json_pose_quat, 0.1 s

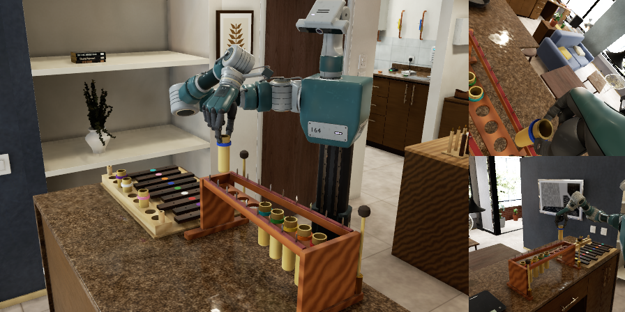R 493 -157 322, 2 1 -100, 100 -2 2, 16, tips 15 25 124, 15 67 125, 7 45 63, -10 43 56, -22 42 51. Base. Camera 1519 431 663, -83 -45 -32, -48 88 1
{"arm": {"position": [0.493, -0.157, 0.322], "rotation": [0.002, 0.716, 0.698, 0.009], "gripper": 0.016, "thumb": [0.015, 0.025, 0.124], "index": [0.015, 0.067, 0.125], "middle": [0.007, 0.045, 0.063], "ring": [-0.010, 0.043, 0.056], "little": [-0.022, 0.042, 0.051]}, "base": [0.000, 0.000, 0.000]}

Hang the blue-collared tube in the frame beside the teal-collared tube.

{"arm": {"position": [0.511, -0.098, 0.321], "rotation": [0.002, 0.708, 0.706, 0.009], "gripper": 0.000, "thumb": [0.016, 0.038, 0.121], "index": [0.017, 0.056, 0.122], "ring": [-0.010, 0.042, 0.056], "little": [-0.021, 0.041, 0.052]}}
